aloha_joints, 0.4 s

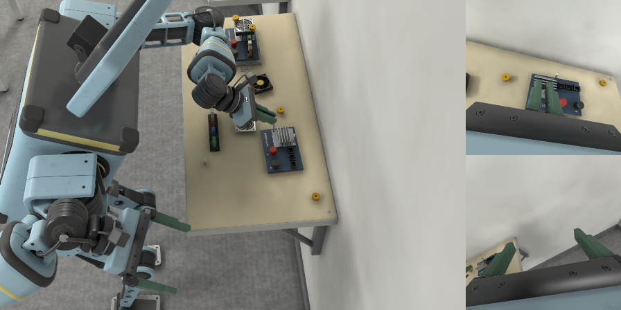R joints 115 132 -35 144 105 -65 -137, 289 -451 341, 85 -15 -51, -25 -96 -13, 110. L joints 102 24 -79 123 -153 102 85, 531 58 97, 78 1 -62, 1 -100 0, 9. Torso joints 384. Base. Camera 386 -881 1272, 2 57 -82, 100 -8 -3
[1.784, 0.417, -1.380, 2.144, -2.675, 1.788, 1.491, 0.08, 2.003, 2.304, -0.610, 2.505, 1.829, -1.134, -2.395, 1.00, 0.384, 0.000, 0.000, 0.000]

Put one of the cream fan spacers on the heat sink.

[1.833, 0.464, -1.439, 2.145, -2.645, 1.725, 1.526, 0.00, 2.003, 2.304, -0.613, 2.506, 1.827, -1.133, -2.395, 1.00, 0.385, 0.000, 0.000, 0.000]
